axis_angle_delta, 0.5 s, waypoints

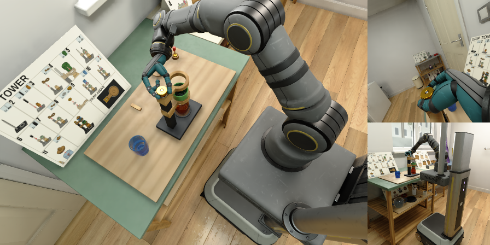R 415 132 1013, -87 36 -34, 39 92 0, 13, tips 13 21 104, 12 56 105, 6 37 61. Base. Camera 137 320 1486, 33 -29 -90, -77 -64 -8

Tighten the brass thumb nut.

position: -0.1 0.4 -0.1; rotation: 0.01 0.03 -1.00 12.3; gripper: 0.0; thumb: 0.2 2.5 -0.9; index: 0.4 -2.4 -1.0; middle: 0.0 0.0 -0.2
base: 0.0 0.0 0.0
